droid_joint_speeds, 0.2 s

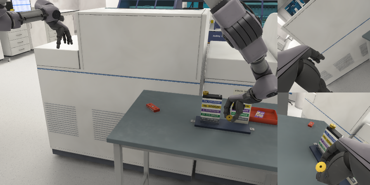R joints -13 43 60 105 -55 -87, 252 -490 110, -5 20 -98, 81 58 8, 20, tips 15 27 125, 22 64 126, 5 61 125, -11 41 62, -27 38 56. L joints -21 44 126 25 -62 28, 397 395 360, 0 0 -100, -100 0 0, 96, tips 15 12 123, 26 -105 124, 5 -106 125, -16 -106 122, -40 -102 103. Torso joints 789. Base. Camera -785 -368 628, 89 26 -38, 27 -96 -1

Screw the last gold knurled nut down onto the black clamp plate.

[0.13, -0.31, -0.51, -0.02, 0.66, 0.46, 0.96, 0.006, 0.041, -0.011, 0.000, -0.012, -0.005, 0.000, -0.012, -0.008, 0.001, 0.005, -0.010, 0.000, 0.008, -0.015, 0.01, -0.01, 0.00, 0.00, 0.00, -0.01, 0.00, 0.000, 0.000, 0.000, 0.000, 0.000, 0.000, 0.000, 0.000, 0.000, 0.000, 0.000, 0.000, 0.000, 0.000, 0.000, 0.000, 0.000, 0.000, 0.00]
